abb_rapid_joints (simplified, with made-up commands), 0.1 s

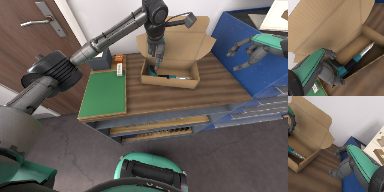R joints 38 58 -9 119 59 -64 22, 576 -255 925, 27 21 -94, 93 20 31, 50, tips 15 15 124, 24 79 126, 7 80 125, -10 40 66, -22 39 59. L joints 88 25 -63 92 56 -97 55, 577 43 880, -25 0 -97, -97 4 25, 83, tips 15 3 124, 24 -96 126, 6 -95 125, -10 -40 66, -21 -39 59. Torso joints 153. Base. Head 12 42. Camera 185 17 1178, 54 15 -83, 20 -98 -5
T_ROB_R: MoveAbsJ [37.6,58.5,-8.7,119.0,59.1,-63.7,22.2], v10, fine, tool0;
T_ROB_R: g_MoveTo 49.6;
T_ROB_R: Set_thumb [15.0,14.6,124.4];
T_ROB_R: Set_index [23.7,79.0,125.7];
T_ROB_R: Set_middle [6.7,79.5,125.3];
T_ROB_R: Set_ring [-10.2,40.2,66.1];
T_ROB_R: Set_little [-21.8,38.9,59.5];
T_ROB_L: MoveAbsJ [87.6,25.1,-63.2,92.4,55.6,-96.6,54.5], v10, fine, tool0;
T_ROB_L: g_MoveTo 83.1;
T_ROB_L: Set_thumb [15.0,2.6,124.1];
T_ROB_L: Set_index [23.7,-95.9,125.7];
T_ROB_L: Set_middle [6.0,-95.2,125.2];
T_ROB_L: Set_ring [-9.7,-40.1,65.5];
T_ROB_L: Set_little [-21.0,-38.9,59.4];
Set_torso [152.6];
Set_base [0.0,0.0,0.0];
Set_head [12.0,42.0];

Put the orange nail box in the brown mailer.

T_ROB_R: MoveAbsJ [37.6,58.4,-8.8,118.9,59.0,-63.6,22.1], v10, fine, tool0;
T_ROB_R: g_MoveTo 49.7;
T_ROB_R: Set_thumb [15.1,14.8,124.5];
T_ROB_R: Set_index [23.7,79.6,125.7];
T_ROB_R: Set_middle [6.8,79.9,125.2];
T_ROB_R: Set_ring [-10.2,40.3,65.8];
T_ROB_R: Set_little [-21.5,38.9,59.5];
T_ROB_L: MoveAbsJ [86.5,31.9,-61.7,96.7,59.3,-92.0,44.4], v300, fine, tool0;
T_ROB_L: g_MoveTo 82.5;
T_ROB_L: Set_thumb [14.9,2.0,124.1];
T_ROB_L: Set_index [23.8,-96.1,125.3];
T_ROB_L: Set_middle [5.9,-96.1,125.1];
T_ROB_L: Set_ring [-9.8,-40.2,66.1];
T_ROB_L: Set_little [-20.8,-39.7,58.7];
Set_torso [153.5];
Set_base [0.0,0.2,0.0];
